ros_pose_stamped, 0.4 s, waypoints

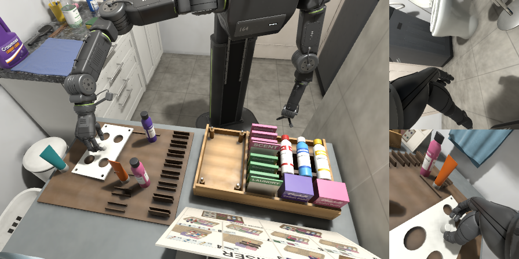R 355 -657 836, 3 5 -100, 97 -24 2, 30, tips 12 18 104, 20 60 105, 5 60 105, -8 34 56, -18 33 51. L 83 318 392, -47 -15 -87, 25 -97 3, 81, tips 13 10 103, 18 -89 104, 3 -90 105, -11 -90 102, -24 -88 86. Base. Camera 853 -417 1428, -62 12 -78, 24 97 -4
right_pose: {position: {x: 0.3549, y: -0.6572, z: 0.8356}, orientation: {x: -0.787, y: -0.616, z: -0.028, w: 0.009}}
right_gripper: {position: 0.0303}
right_thumb: {thumb_x: 0.0125, thumb_y: 0.0175, thumb_z: 0.1044}
right_index: {index_x: 0.0199, index_y: 0.0604, index_z: 0.1055}
right_middle: {middle_x: 0.0053, middle_y: 0.0604, middle_z: 0.1050}
right_ring: {ring_x: -0.0084, ring_y: 0.0335, ring_z: 0.0558}
right_little: {little_x: -0.0183, little_y: 0.0328, little_z: 0.0505}
left_pose: {position: {x: 0.0831, y: 0.3182, z: 0.3920}, orientation: {x: 0.960, y: 0.116, z: -0.250, w: 0.046}}
left_gripper: {position: 0.0806}
left_thumb: {thumb_x: 0.0126, thumb_y: 0.0104, thumb_z: 0.1033}
left_index: {index_x: 0.0177, index_y: -0.0890, index_z: 0.1043}
left_middle: {middle_x: 0.0033, middle_y: -0.0895, middle_z: 0.1052}
left_ring: {ring_x: -0.0105, ring_y: -0.0901, ring_z: 0.1021}
left_little: {little_x: -0.0237, little_y: -0.0879, little_z: 0.0857}
base: {forward: 0.0000, left: 0.0000, turn_left: 0.000}

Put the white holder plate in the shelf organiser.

right_pose: {position: {x: 0.3532, y: -0.6564, z: 0.8166}, orientation: {x: -0.787, y: -0.616, z: -0.027, w: 0.009}}
right_thumb: {thumb_x: 0.0126, thumb_y: 0.0175, thumb_z: 0.1044}
right_index: {index_x: 0.0199, index_y: 0.0598, index_z: 0.1055}
right_middle: {middle_x: 0.0055, middle_y: 0.0599, middle_z: 0.1050}
right_little: {little_x: -0.0181, little_y: 0.0328, little_z: 0.0506}
left_pose: {position: {x: 0.0831, y: 0.3183, z: 0.3921}, orientation: {x: 0.960, y: 0.116, z: -0.250, w: 0.046}}
left_thumb: {thumb_x: 0.0126, thumb_y: 0.0103, thumb_z: 0.1033}
base: {forward: 0.0001, left: -0.0001, turn_left: 0.000}
